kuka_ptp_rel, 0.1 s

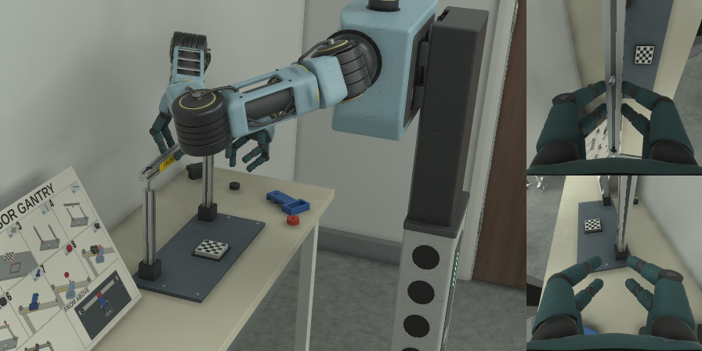R joints 5 57 -35 110 100 -46 20, 393 -120 128, 14 81 -57, 98 -18 0, 32, tips 19 -24 131, 19 24 131, -19 24 131, -19 -24 131. L joints 68 51 -70 121 -107 97 -115, 430 170 255, 13 1 -99, -99 1 -13, 13, tips 19 14 129, 19 -15 130, -19 -15 130, -19 15 130. Torso joints 755. Base. Camera -283 1666 924, 30 -87 -40, -94 -34 4

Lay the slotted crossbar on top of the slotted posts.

R: GRIP(32.1)
L: PTP_REL {A1 -0.24, A2 0.13, A3 -0.17, A4 -0.10, A5 -0.28, A6 -0.32, A7 -0.18}
L: GRIP(0.0)
